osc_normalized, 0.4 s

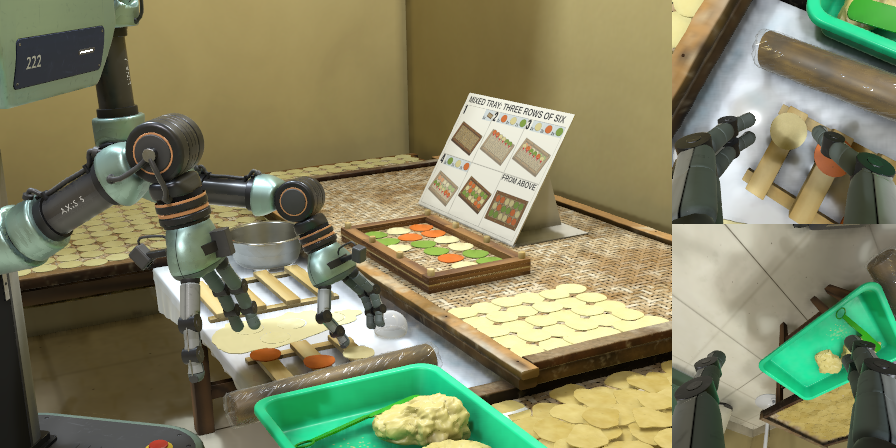R 452 -260 228, 20 0 -98, 0 100 0, 126, tips 0 -75 146, 12 74 147, -12 74 147. L 488 204 62, 41 -10 -91, -43 -90 -10, 62, tips 0 40 145, 12 -39 147, -12 -40 147. Base. Camera 885 -1208 653, -28 92 -27, 96 28 -5

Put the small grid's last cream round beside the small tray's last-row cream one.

[0.000, 0.000, 0.000, 0.000, 0.000, 0.000, -1.00, 0.000, 0.000, 0.000, 0.000, 0.000, 0.000, 0.000, 0.000, 0.000, 0.006, -0.019, -0.098, 0.003, 0.002, -0.003, 0.02, 0.000, 0.000, 0.000, 0.000, 0.000, 0.000, 0.000, 0.000, 0.000, 0.000, 0.000, 0.000]
